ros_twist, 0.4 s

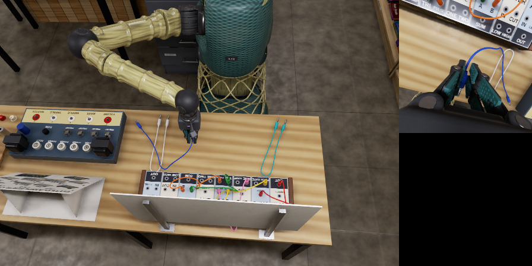R 655 -144 1009, 8 -1 -100, 3 -100 1, 12. Base. Camera 1233 19 2160, -46 -10 -88, -8 99 -7

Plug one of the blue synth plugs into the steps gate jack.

twist: {linear: {x: 0.102, y: 0.279, z: 0.002}, angular: {x: 0.06, y: -1.04, z: 0.12}}
gripper: {position: 0.000}
cmd_vel: {linear: {x: 0.000, y: 0.000}, angular: {z: 0.000}}
